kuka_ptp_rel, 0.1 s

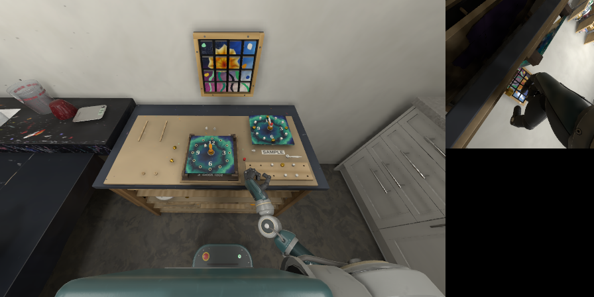R joints -21 38 -33 113 -99 -37 28, 431 -167 870, 88 -47 5, 47 88 0, 19, tips 17 23 106, 17 71 107, 6 44 74, -10 40 66, -21 39 59. Torso joints 742. Base. Head 0 54. Camera 124 -4 1454, 59 0 -81, 0 -100 0

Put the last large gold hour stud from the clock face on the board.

PTP_REL {A1 -0.10, A2 0.04, A3 0.17, A4 0.32, A5 0.32, A6 0.13, A7 -0.36}
